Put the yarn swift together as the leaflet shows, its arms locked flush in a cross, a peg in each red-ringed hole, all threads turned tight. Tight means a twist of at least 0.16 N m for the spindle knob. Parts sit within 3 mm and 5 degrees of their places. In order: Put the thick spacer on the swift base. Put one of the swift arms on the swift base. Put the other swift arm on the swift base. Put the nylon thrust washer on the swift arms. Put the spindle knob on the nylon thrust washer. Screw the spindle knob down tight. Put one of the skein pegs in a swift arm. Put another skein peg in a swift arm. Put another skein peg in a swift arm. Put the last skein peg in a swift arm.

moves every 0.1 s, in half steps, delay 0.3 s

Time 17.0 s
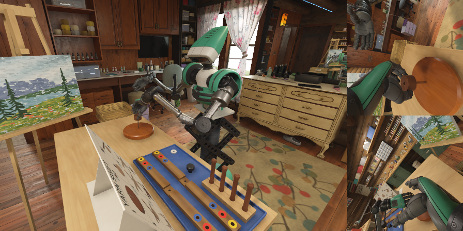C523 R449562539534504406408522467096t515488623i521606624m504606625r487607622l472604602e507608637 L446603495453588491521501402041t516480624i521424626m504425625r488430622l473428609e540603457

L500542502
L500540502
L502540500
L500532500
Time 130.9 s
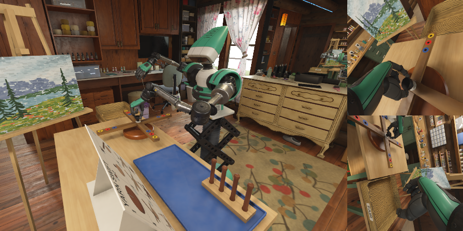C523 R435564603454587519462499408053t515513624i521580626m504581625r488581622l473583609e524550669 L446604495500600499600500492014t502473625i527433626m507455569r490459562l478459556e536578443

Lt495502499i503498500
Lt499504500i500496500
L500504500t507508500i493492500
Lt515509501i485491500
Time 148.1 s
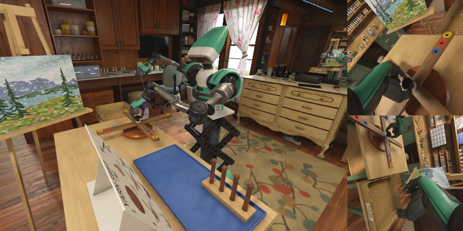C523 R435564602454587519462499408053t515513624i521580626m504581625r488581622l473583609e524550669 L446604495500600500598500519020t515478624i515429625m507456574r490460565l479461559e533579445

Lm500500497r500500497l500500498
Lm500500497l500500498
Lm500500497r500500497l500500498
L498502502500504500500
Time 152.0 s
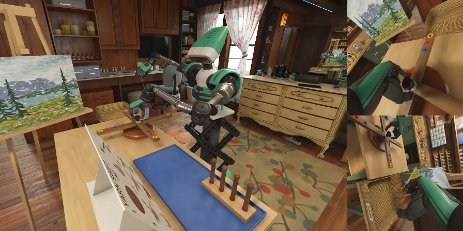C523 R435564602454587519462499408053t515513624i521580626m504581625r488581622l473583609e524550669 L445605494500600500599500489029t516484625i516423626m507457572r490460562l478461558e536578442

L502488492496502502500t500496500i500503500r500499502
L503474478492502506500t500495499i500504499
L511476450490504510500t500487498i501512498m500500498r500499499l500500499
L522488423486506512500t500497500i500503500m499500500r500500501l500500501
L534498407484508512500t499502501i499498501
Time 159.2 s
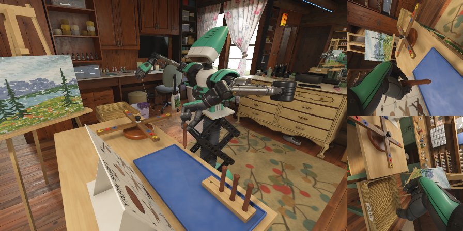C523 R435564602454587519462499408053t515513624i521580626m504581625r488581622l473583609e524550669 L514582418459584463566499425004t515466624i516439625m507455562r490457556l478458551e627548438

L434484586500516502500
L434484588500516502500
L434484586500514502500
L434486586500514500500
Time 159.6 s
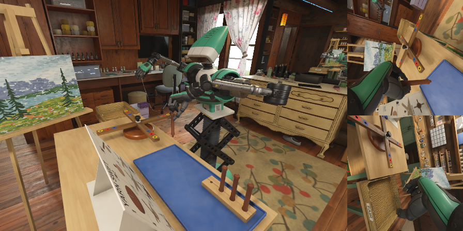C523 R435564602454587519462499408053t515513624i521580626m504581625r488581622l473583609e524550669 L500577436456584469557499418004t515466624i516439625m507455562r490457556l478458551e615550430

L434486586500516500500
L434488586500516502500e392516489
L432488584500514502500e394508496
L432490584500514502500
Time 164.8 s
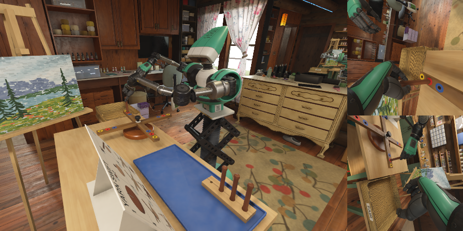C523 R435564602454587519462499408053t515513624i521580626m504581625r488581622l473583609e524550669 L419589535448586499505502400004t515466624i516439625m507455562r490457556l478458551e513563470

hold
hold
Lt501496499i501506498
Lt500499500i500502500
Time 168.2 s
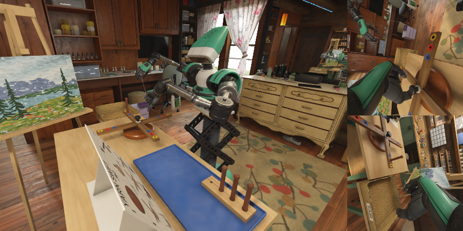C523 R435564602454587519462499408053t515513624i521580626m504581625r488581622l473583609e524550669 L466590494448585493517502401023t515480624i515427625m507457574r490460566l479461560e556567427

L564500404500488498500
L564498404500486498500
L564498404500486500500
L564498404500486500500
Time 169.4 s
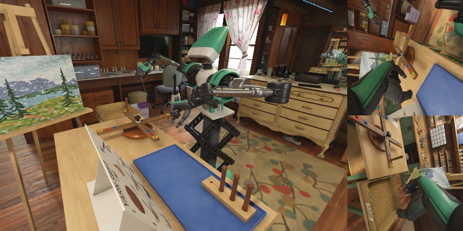C523 R435564602454587519462499408053t515513624i521580626m504581625r488581622l473583609e524550669 L506587435452585478544501410023t515480624i515427625m507457574r490460566l479461560e618548432

L570500412498482500500
L572500414498480498500
L574502416498480498500
L574504418498480500500
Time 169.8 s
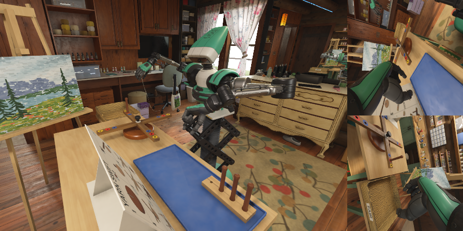C523 R435564602454587519462499408053t515513624i521580626m504581625r488581622l473583609e524550669 L521586415455584471555501417023t515480624i515427625m507457574r490460566l479461560e628545439

L576508418498480500500
L576510418500480500500
L572518422500480498500
L566524428498480498500
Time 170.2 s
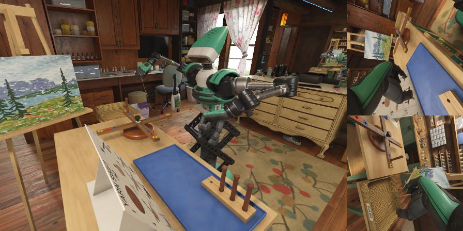C523 R435564602454587519462499408053t515513624i521580626m504581625r488581622l473583609e524550669 L536586397459584464567500425023t515480624i515427625m507457574r490460566l479461560e634545445

L545528445498484500500
L523528463498488500500
L508520482
hold
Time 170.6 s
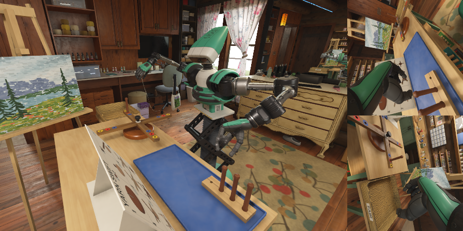C523 R435564602454587519462499408053t515513624i521580626m504581625r488581622l473583609e524550669 L551590381465584459576500436023t515480624i515427625m507457574r490460566l479461560e636546447

hold
hold
hold
L494518494t500497500i500503500
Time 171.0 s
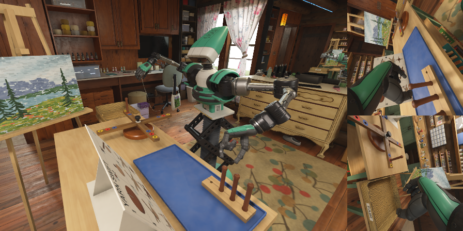C523 R435564602454587519462499408053t515513624i521580626m504581625r488581622l473583609e524550669 L552593377466584457579500438023t515480624i515427625m507457574r490460566l479461560e635547446

L488534488
L484546482t501493499i501507499m500500498r500500498l500500498
L483546478t500501500i500501500m500500501r500500501l500501500
L488536482t500497500i500504500m500499500r500500499l500500499
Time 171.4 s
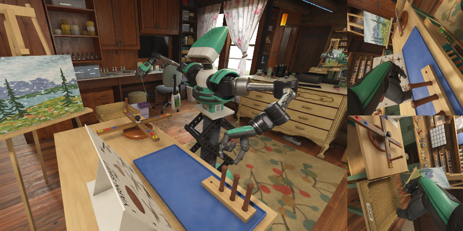C523 R436564603454587519462499408053t515513624i521580626m504581625r488581622l473583609e524550669 L552595376467584457579500438021t515479624i515428625m507457574r490460566l479461560e635547446

L492524488t500501501i500499501m500500502r500500501l500500501
L496512496t500497500i500503500m499500500
Lt500501500i500499500m500500501
hold
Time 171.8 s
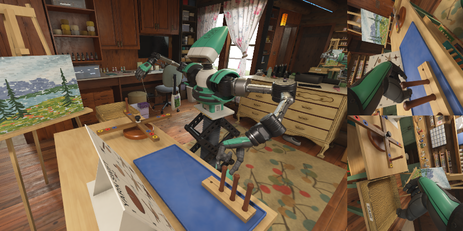C523 R435564602454587519462499408053t515513624i521580626m504581625r488581622l473583609e524550669 L549603373466584457579500438016t515476624i515432625m507457574r490460565l479461559e631549441

Lt500501500
Lt500498500i500503500
Lt500492500i500509500
Lt500489500i500511500
Lt500498500i500502499
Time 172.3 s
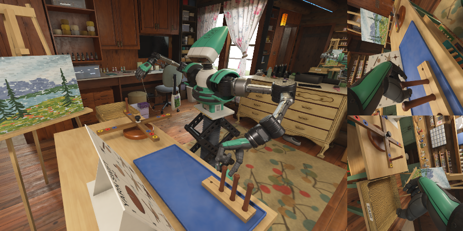C523 R435564602454587519462499408053t515513624i521580626m504581625r488581622l473583609e524550669 L548604372466584457579500438017t515476624i515431625m507457574r490460566l479461559e631550441

Lt501494499i501506498m500500498r500500499l500500499
Lt501492497i502508497m500500497r500500497l501500497
Li501508498
Lm500500497r500500497
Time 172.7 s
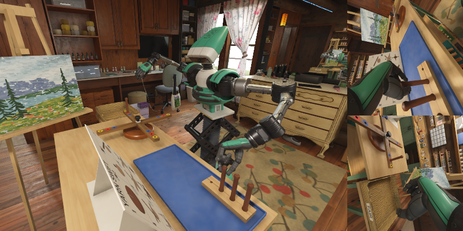C523 R435564602454587519462499408053t515513624i521580626m504581625r488581622l473583609e524550669 L548604372466584457579500438006t515469624i516439625m507456575r490460566l479461559e631550441

Lm500500497r500500497l501500497
Lt500494499i501507498m500500497
Lm500500497r500500497
Lm500500497r500500497l500500498
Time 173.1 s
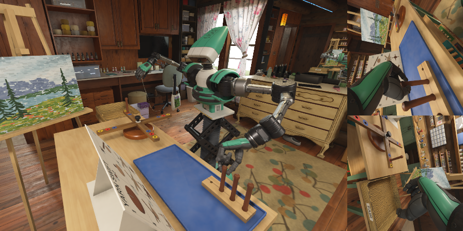C523 R435564602454587519462499408053t515513624i521580626m504581625r488581622l473583609e524550669 L548604372466584457579500438003t515467623i516441625m507456571r490460563l479461557e631550441

L500490500
L500478500t501492498m500500497r500499497l500499498
L496464504
L484454510m500500497l500499499
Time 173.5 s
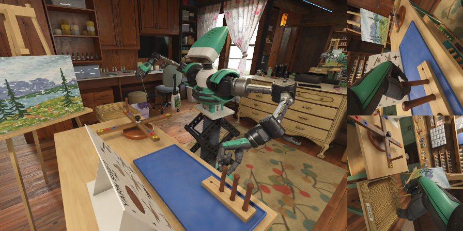C523 R435564602454587519462499408053t515513624i521580626m504581625r488581622l473583609e524550669 L548603372466584457579500438004t515468624i516441625m507456567r491460559l479461553e631550441

L457458529
L427468548m500499498r499499499l500499499
L409482558
L405492562
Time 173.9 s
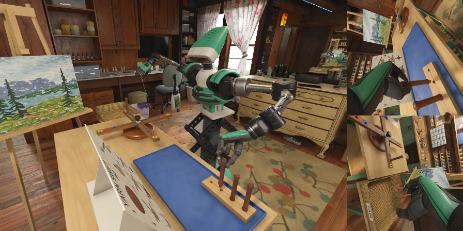C523 R436564602454587519462499408053t515513624i521580626m504581625r488581622l473583609e524550669 L546595374466584457579500438004t515467624i516441625m507456564r491459557l479460552e631548441

L403498562r500498499l500499500
L405500562
L405500564500500502500
L405500564
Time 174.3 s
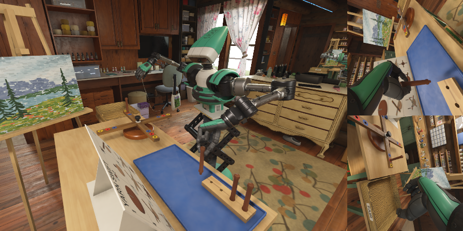C523 R435564602454587519462499408053t515513624i521580626m504581625r488581622l473583609e524550669 L527591386467584457579499438004t515467624i516441625m507455563r490458556l479459551e628546439

L403500564
L403500564
L403498564
L405498564
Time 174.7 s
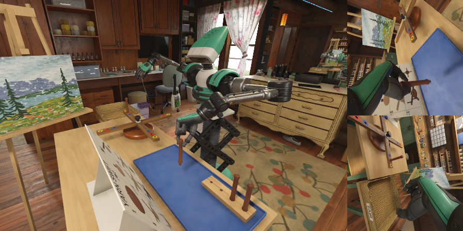C523 R435564602454587519462499408053t515513624i521580626m504581625r488581622l473583609e524550669 L507591400467584457579499439004t515467624i516441625m507455563r490457556l478458551e620547433

L405496564
L405494564
L405492564
L405492564
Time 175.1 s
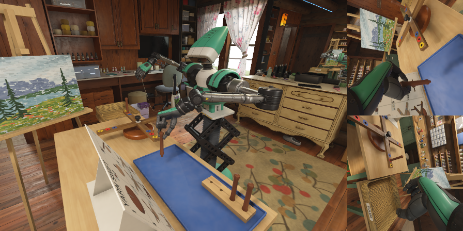C523 R435564602454587519462499408053t515513624i521580626m504581625r488581622l473583609e524550669 L487590414467584457579499439004t515467624i516441625m507455563r490457556l478458551e606553426

L405490564
L405488562e394518506
L407486562e394508514
L407486564
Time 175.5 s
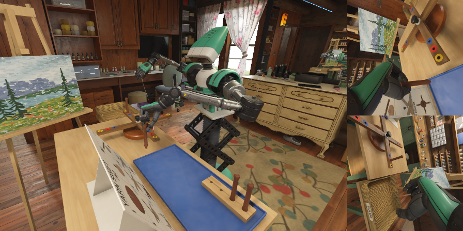C523 R435564602454587519462499408053t515513624i521580626m504581625r488581622l473583609e524550669 L467588427467584457579499439004t515467624i516441625m507455563r490457556l478458551e585564422

L407486564
L405486562
L405484562
L407484562
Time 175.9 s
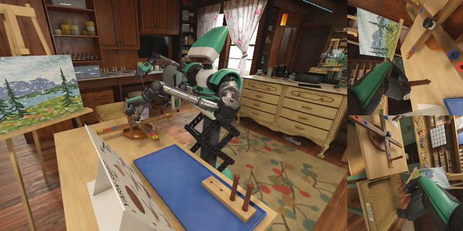C523 R435564602454587519462499408053t515513624i521580626m504581625r488581622l473583609e524550669 L447585441468584457579499439004t515467624i516441625m507455563r490457556l478458551e562567425

L407486562498502502500
L407488560
L409494560
L417502556
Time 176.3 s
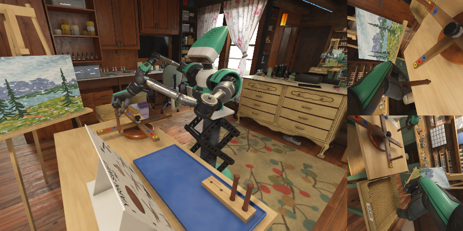C523 R435564602454587519462499408053t515513624i521580626m504581625r488581622l473583609e524550669 L427581454468584457579499439004t515467624i516441625m507455563r490457556l478458551e540567436

L439516539
L464526521498500502500
L484522506
hold
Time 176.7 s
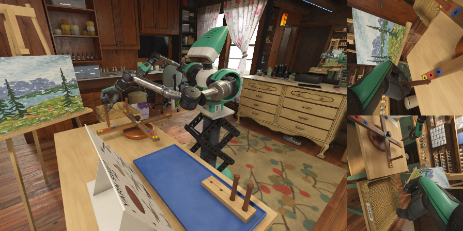C523 R435564602454587519462499408053t515513624i521580626m504581625r488581622l473583609e524550669 L409581467467584457579499439004t515467624i516441625m507455563r490457556l478458551e523562452

hold
hold
L504508506
L504512510
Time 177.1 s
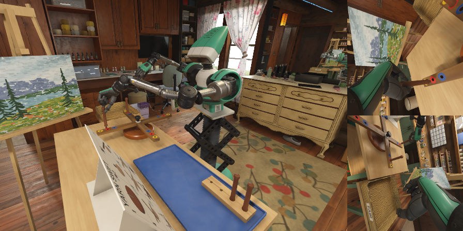C523 R435564602454587519462499408053t515513624i521580626m504581625r488581622l473583609e524550669 L406584469467584456579499439004t515467624i516441625m507455563r490457556l478458551e519562457

L504510508
hold
hold
hold
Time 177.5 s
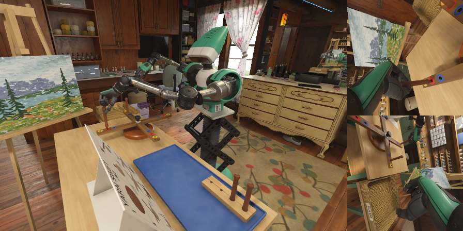C523 R435564602454587519462499408053t515513624i521580626m504581625r488581622l473583609e524550669 L406585470467584456579499439004t515467624i516441625m507455563r490457556l478458551e519563457

L500502500
hold
L502508500
L502512500
L500514500
L500512500e500494498
hold
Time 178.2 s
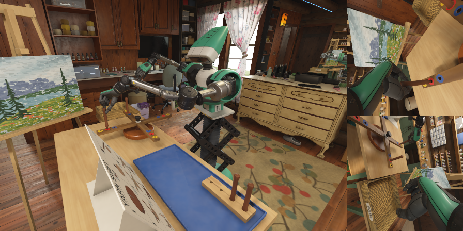C523 R435564602454587519462499408053t515513624i521580626m504581625r488581622l473583609e524550669 L407586471467584456579499439004t515467624i516441625m507455563r490457556l478458551e520564457

L502504500
hold
L500502500
L500502500
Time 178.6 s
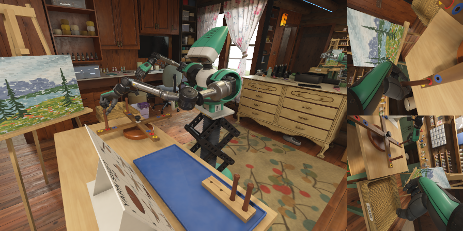C523 R435564602454587519462499408053t515513624i521580626m504581625r488581622l473583609e524550669 L407588470467584456579499439004t515467624i516441625m507455563r490457556l478458551e520564456

L500506500
L500512500
L500514500
L502514500
hold
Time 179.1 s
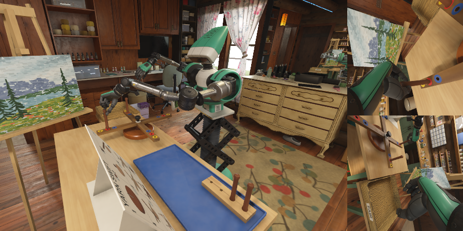C523 R435564602454587519462499408053t515513624i521580626m504581625r488581622l473583609e524550669 L407588471467584456579499439004t515467624i516441625m507455563r490457556l478458551e520564456

hold
hold
hold
L500502500t501494499i500505499
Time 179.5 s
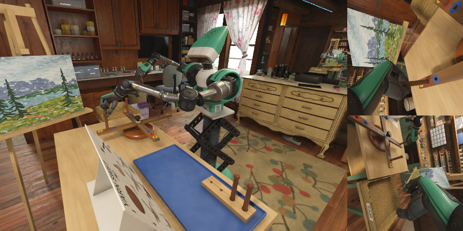C523 R435564602454587519462499408053t515513624i521580626m504581625r488581622l473583609e524550669 L407590470467584456579499439004t515467624i516441625m507455563r490457556l478458551e520565456

Lt500498500i500502500
Lt500501500i500499500
Lt500502500
Lt500502499i500498499
Lt500502500i500498500
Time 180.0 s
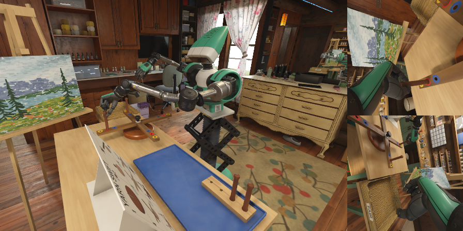C523 R435564602454587519462499408053t515513624i521580626m504581625r488581622l473583609e524550669 L407590470467584456579499439005t515468624i516440625m507455563r490457556l478458551e520565456

Lt500503500i500497500
Li499496500m500500502r500501502l500500502
Li499497500m500501507r500502506l501502505
Li499497500m500501505r500502504l500502503
Lt500501500m499501507r500502506l501502505
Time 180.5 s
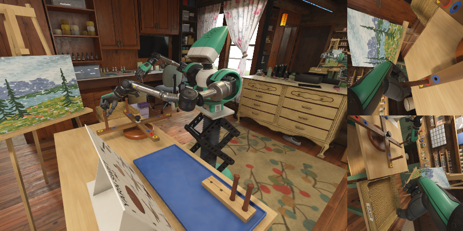C523 R435564602454587519462499408053t515513624i521580626m504581625r488581622l473583609e524550669 L407590470467584456579499439009t515470624i516438625m507455563r490457556l478458551e520565456

Lm499500505r500501505l500501504
Lm499500505l501501504
Lm500500502l500500502
Lm500500502r500500501
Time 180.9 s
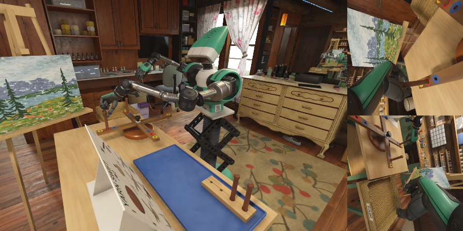C523 R435564602454587519462499408053t515513624i521580626m504581625r488581622l473583609e524550669 L407590470467584456579499439012t515472624i515434625m507456569r490459561l478460555e520565456

L502500502t500504500i500497500r500500501
L514494508t500507500i500493500
L530488515
L560492517
L586502514
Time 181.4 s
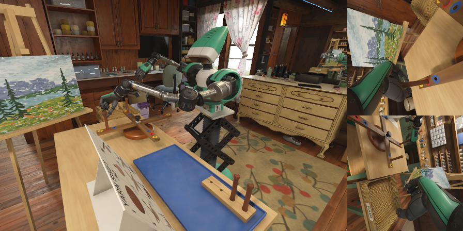C523 R435564602454587519462499408053t515513624i521580626m504581625r488581622l473583609e524550669 L407590471467584456579499439013t515473624i515433625m506457574r490460566l478461559e520565456

L602512500
L606516486502498498500e576512432
L605518474e583506436
L603518464e589502442
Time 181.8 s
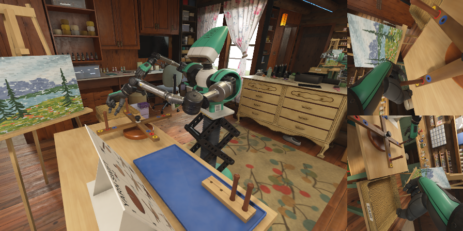C523 R435564602454587519462499408053t515513624i521580626m504581625r488581622l473583609e524550669 L418589474466583456579500439023t515479624i515426625m506457574r490460566l478461559e528568447

L599514454
L597512446
L595510440500498498500
L593508436
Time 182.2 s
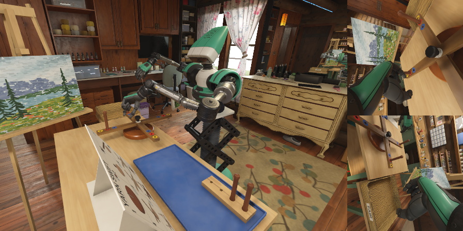C523 R435564602454587519462499408053t515513624i521580626m504581625r488581622l473583609e524550669 L440591469467583456580500439023t515479624i515426625m506457574r490460566l478461559e545571433

L590504434502498498500
L588500430
L586498428
L584498426500498498500
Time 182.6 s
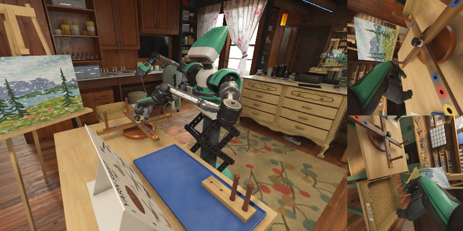C523 R435564602454587519462499408053t515513624i521580626m504581625r488581622l473583609e524550669 L460593456467583456580500440023t515479624i515426625m506457574r490460566l478461559e568569424

L582496424
L582494422500498500500
L582494422
L582494424502498500500e585456538
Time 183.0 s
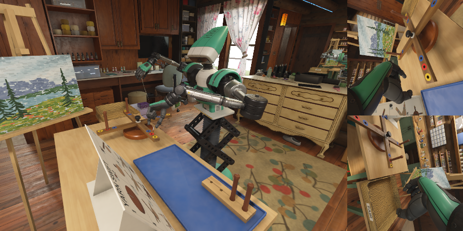C523 R435564602454587519462499408053t515513624i521580626m504581625r488581622l473583609e524550669 L479592442468584456580500441023t515479624i515426625m506457574r490460566l478461559e592561423

L580494424e573464540
L580492424500498500500e565470542
L582496424
L582492424500498498500
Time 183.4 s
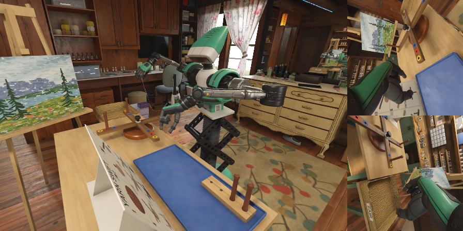C523 R435564602454587519462499408053t515513624i521580626m504581625r488581622l473583609e524550669 L496591426468584456581500441023t515479624i515426625m506457574r490460566l478461559e613549429

L582494424500498498500
L582494426
L582496428500498500500
L584498428
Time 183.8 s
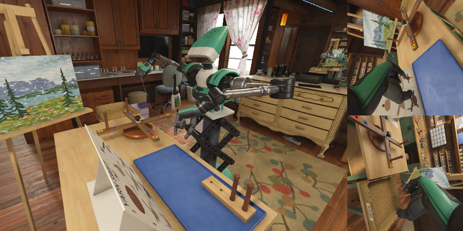C523 R435564602454587519462499408053t515513624i521580626m504581625r488581622l473583609e524550669 L513589409468584455582500442023t515479624i515426625m506457574r490460566l478461559e626544438

L584498428500498498500
L584500430
L586504432500498498500
L586508432
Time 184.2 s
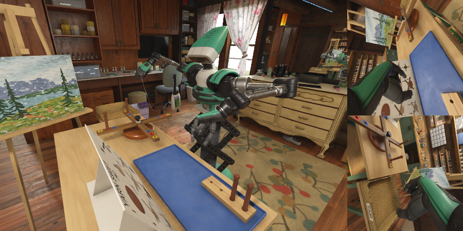C523 R435564602454587519462499408053t515513624i521580626m504581625r488581622l473583609e524550669 L530587394468584455582501443023t515479624i515426625m506457574r490460566l478461559e633546444

L582514434
L573522440500498498500
L549528453
L525530467
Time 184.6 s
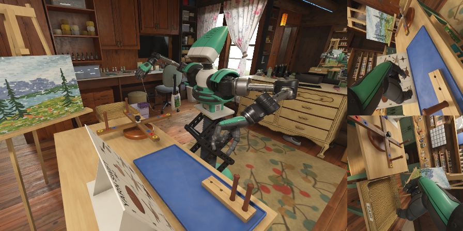C523 R435564602454587519462499408053t515513624i521580626m504581625r488581622l473583609e524550669 L548587379469584455583500443023t515479624i515426625m506457574r490460566l478461559e636548446

L510520484
hold
L500502500
hold
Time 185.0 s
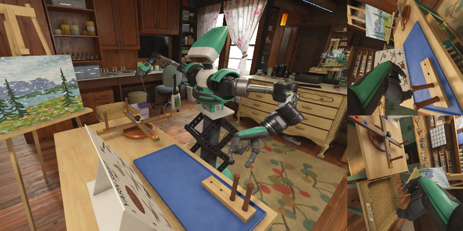C523 R436564602454587519462499408053t515513624i521580626m504581625r488581622l473583609e524550669 L559591369469584455583500444023t515479624i515426625m506457574r490460566l478461559e634551444

L500504498t500497500i500502500
L494518492t500496500i500504500
L488532484
L486542480i500502500
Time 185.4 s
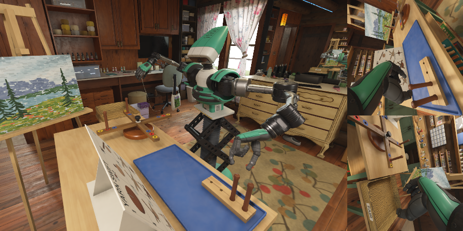C523 R435564602454587519462499408053t515513624i521580626m504581625r488581622l473583609e524550669 L559593368470584455583500444023t515479624i515426625m506457574r490460566l478461559e634551444

L485544478t501493499i501506499m500500498r500500498l500500498
L490536482t501500500i500500501m500499500r499500500l501500500
L492526488t500496499i500504499m500500499r500500499l501500500
L496514494t499503501i499499501m500500501r500500501l500500501
